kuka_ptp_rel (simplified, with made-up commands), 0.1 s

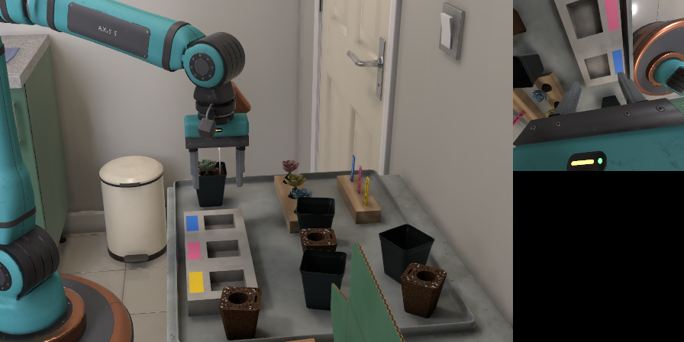R joints 34 -6 108 0 78 -121, 497 -293 121, -1 0 -100, -100 4 1, 68. Camera 395 -1440 651, 14 90 -41, 99 -15 -1

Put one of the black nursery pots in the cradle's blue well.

PTP_REL {A1 -0.47, A2 1.25, A3 -1.71, A4 -0.03, A5 0.43, A6 1.27}
GRIP(81.2)
